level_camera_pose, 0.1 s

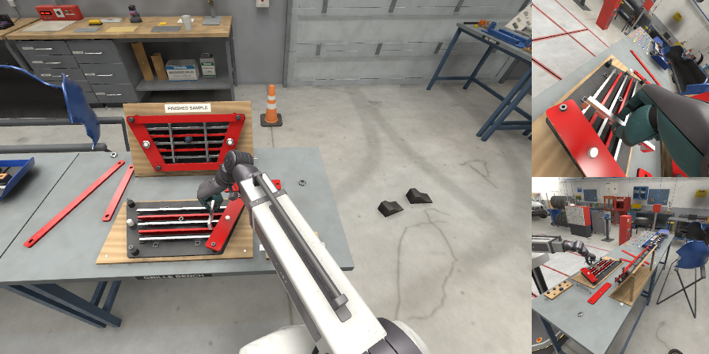R -185 677 487, 2 100 0, -100 2 -1, 0, tips 16 40 122, 16 61 122, 7 32 71, -8 29 64, -17 31 57. Base. Head -3 47. Camera 803, 0 73 68, 100 0 0
R454669372502600500400502499000t500500500i500500500m500500500r500500500l500500500 B500500500 E500500

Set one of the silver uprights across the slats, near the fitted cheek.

R441672369502600500400502496000t501512495i502490497m500500499r500500499l500500501
